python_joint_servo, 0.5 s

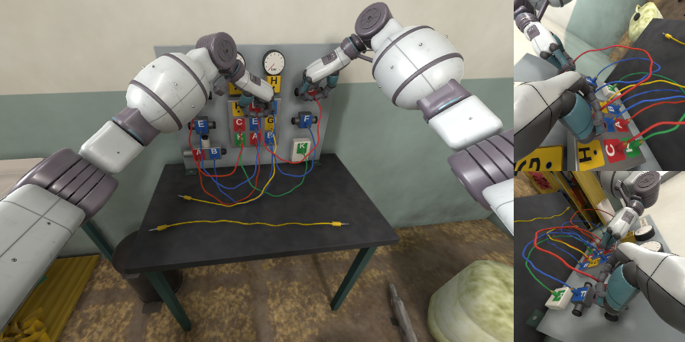R joints 113 31 -46 59 91 -85 -80, 965 -228 314, 41 3 -91, -8 100 0, 0, tips 27 46 132, 28 65 135, 8 55 80. L joints 109 17 -52 71 73 -73 -51, 944 -36 265, 42 3 -91, -6 100 0, 0, tips 28 -46 132, 28 -64 134, 9 -55 79. Torso joints 314. Base. Head -3 38. Camera 248 -4 558, 79 -3 -61, -4 -100 0
right.servo_j([1.980, 0.541, -0.800, 1.026, 1.584, -1.490, -1.392])
right.gripper.move(0.000)
right.move_thumb(0.027, 0.046, 0.132)
right.move_index(0.028, 0.065, 0.135)
right.move_middle(0.008, 0.055, 0.080)
left.servo_j([1.906, 0.299, -0.903, 1.236, 1.282, -1.272, -0.897])
left.gripper.move(0.000)
left.move_thumb(0.028, -0.046, 0.132)
left.move_index(0.028, -0.064, 0.134)
left.move_middle(0.009, -0.055, 0.079)
torso.move(0.314)
base.move(0.000, 0.000, 0.000)
head.move(-0.044, 0.665)

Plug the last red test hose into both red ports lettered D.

right.servo_j([1.994, 0.517, -0.805, 0.969, 1.582, -1.495, -1.417])
right.move_thumb(0.027, 0.066, 0.122)
right.move_index(0.033, 0.045, 0.122)
right.move_middle(0.008, 0.055, 0.079)
left.servo_j([1.920, 0.274, -0.901, 1.166, 1.289, -1.270, -0.930])
left.move_thumb(0.027, -0.066, 0.121)
left.move_index(0.032, -0.045, 0.122)
left.move_middle(0.009, -0.056, 0.078)
